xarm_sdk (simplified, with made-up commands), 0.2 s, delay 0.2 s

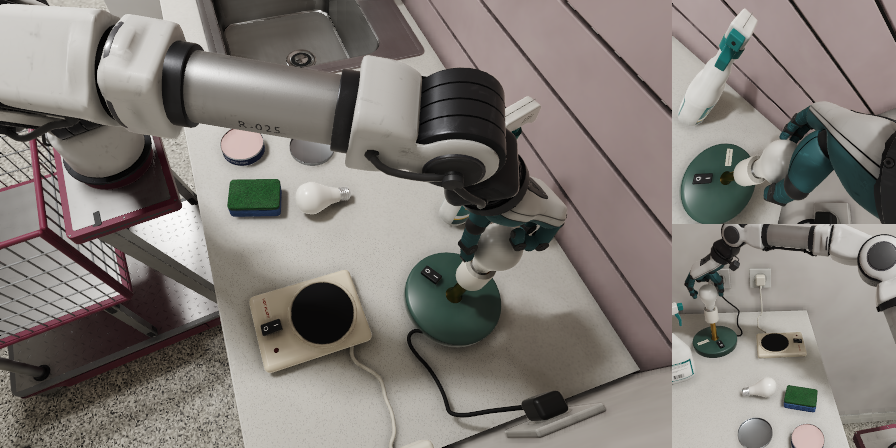R 752 -673 216, -4 -22 -98, 99 -14 -1, 65, tips 15 7 125, 24 87 125, 6 87 125, -10 40 66. Camera 470 -779 657, 22 42 -88, 91 -41 3
arm.set_servo_cartesian([752.4, -673.1, 215.7, -179.3, 12.6, 82.1])
arm.set_gripper_position(578)
arm.move_thumb(15.0, 6.6, 124.5)
arm.move_index(23.7, 87.1, 125.3)
arm.move_middle(6.0, 86.7, 125.4)
arm.move_ring(-10.0, 40.0, 65.6)

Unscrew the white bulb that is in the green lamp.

arm.set_servo_cartesian([751.4, -674.6, 216.9, -179.7, 13.0, 36.3])
arm.set_gripper_position(577)
arm.move_thumb(15.2, 6.4, 124.5)
arm.move_index(23.4, 87.1, 125.3)
arm.move_middle(6.0, 86.9, 125.4)
arm.move_ring(-10.0, 40.0, 65.7)
